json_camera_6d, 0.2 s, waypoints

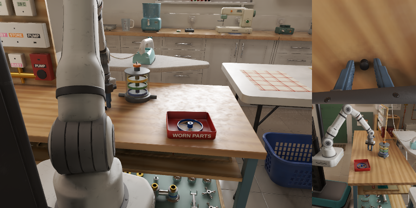R -224 12 945, -2 90 43, 58 -34 74, 34. Base. Camera 431, 2 -90 -43
{"arm": {"position": [-0.224, 0.012, 0.945], "rotation": [-0.812, -0.264, 0.521, 0.583, -0.342, 0.737], "gripper": 0.034}, "base": [0.000, 0.000, 0.000]}

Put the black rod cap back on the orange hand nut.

{"arm": {"position": [-0.224, 0.013, 0.945], "rotation": [-0.812, -0.264, 0.520, 0.583, -0.343, 0.736], "gripper": 0.000}, "base": [0.000, 0.000, 0.000]}
